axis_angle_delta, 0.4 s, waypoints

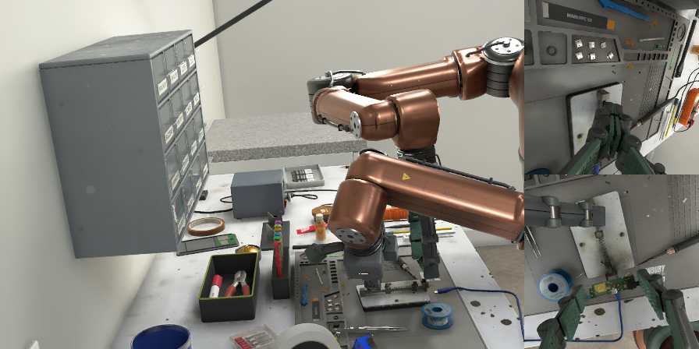R 501 -115 77, -4 3 -100, -55 -84 0, 74. L 581 -165 42, -50 -44 -75, -57 -49 67, 0. Camera 1329 640 592, -53 -80 -29, -82 57 -9

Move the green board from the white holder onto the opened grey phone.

right position: 0.5 -4.2 1.8; rotation: -0.45 -0.27 -0.85 3.9; gripper: 6.5
left position: 0.4 0.3 2.2; rotation: 0.85 -0.45 0.29 0.9
